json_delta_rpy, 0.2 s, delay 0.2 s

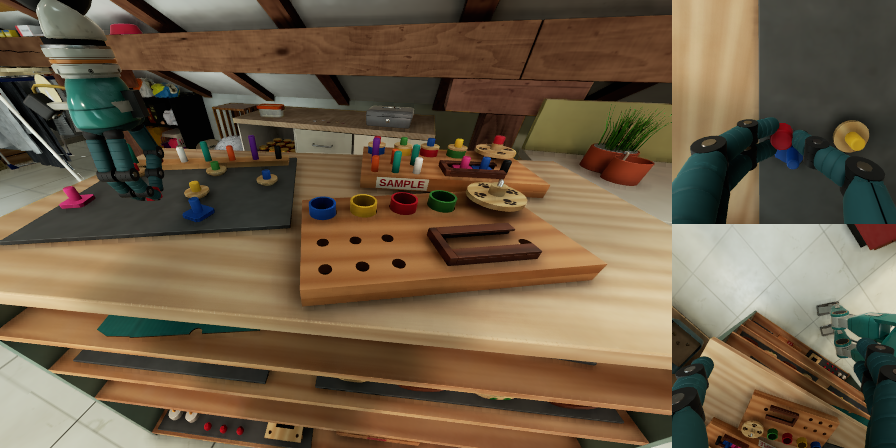R 360 -295 335, 0 1 -100, -98 21 0, 126, tips 0 -75 146, 12 74 147, -12 74 147. L 188 502 72, -1 0 -100, 62 78 0, 11, tips 0 15 145, 12 -12 147, -12 -13 146. Base. Head 46 36. Camera 169 63 238, 56 58 -59, 72 -70 0

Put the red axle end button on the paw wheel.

{"left": {"position": {"x": 35.3, "y": -32.0, "z": 3.4}, "grip": 0.00, "thumb": {"thumb_x": 0.0, "thumb_y": -1.0, "thumb_z": 0.0}, "index": {"index_x": 0.0, "index_y": 1.1, "index_z": 0.0}}}
